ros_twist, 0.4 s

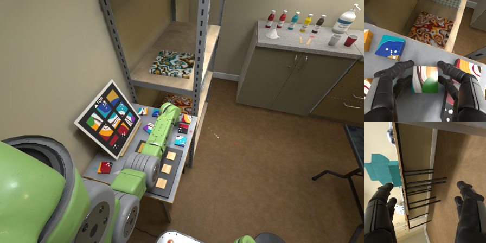R -14 -262 740, -90 -26 -36, 35 10 -93, 126, tips 18 -74 147, 18 74 147, -18 74 147, -18 -74 147. L 688 315 875, 51 23 -83, 41 -91 0, 46, tips 18 32 146, 18 -31 146, -18 -34 146, -18 35 146. Base. Head 20 51. Camera 103 26 1651, 59 22 -78, 35 -94 0

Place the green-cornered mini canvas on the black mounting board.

right_twist: {linear: {x: 0.000, y: 0.000, z: 0.000}, angular: {x: 0.00, y: 0.00, z: 0.00}}
right_gripper: {position: 0.126}
right_thumb: {thumb_x: 0.000, thumb_y: 0.000, thumb_z: 0.000}
right_index: {index_x: 0.000, index_y: 0.000, index_z: 0.000}
right_middle: {middle_x: 0.000, middle_y: 0.000, middle_z: 0.000}
right_ring: {ring_x: 0.000, ring_y: 0.000, ring_z: 0.000}
left_twist: {linear: {x: -0.006, y: 0.001, z: 0.040}, angular: {x: 0.00, y: -0.01, z: -0.02}}
left_gripper: {position: 0.052}
left_thumb: {thumb_x: 0.000, thumb_y: 0.028, thumb_z: 0.006}
left_index: {index_x: 0.000, index_y: -0.041, index_z: 0.011}
left_middle: {middle_x: 0.000, middle_y: -0.039, middle_z: 0.011}
left_ring: {ring_x: 0.000, ring_y: 0.037, ring_z: 0.011}
cmd_vel: {linear: {x: 0.000, y: 0.000}, angular: {z: 0.000}}
head: {pan: 0.00, tilt: 0.00}
